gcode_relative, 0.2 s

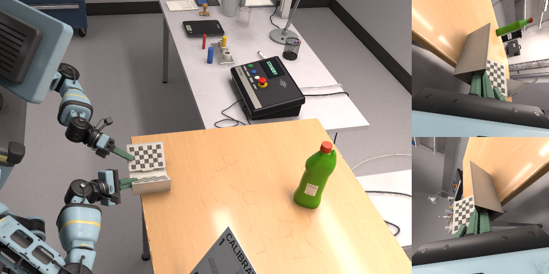R 504 -60 41, 84 42 -35, -2 -63 -78, 2. L 506 53 42, 81 -47 -35, -2 -62 79, 2. Base. Camera 414 -1038 1154, 23 70 -67, 97 -24 8

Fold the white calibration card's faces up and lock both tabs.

T1 G91 G1 X0.6 Y1.5 Z0.7 A-0.8 B0.0 C0.4 S0.0
T2 G91 G1 X-0.1 Y1.6 Z-0.3 A0.0 B0.0 C0.0 S0.0
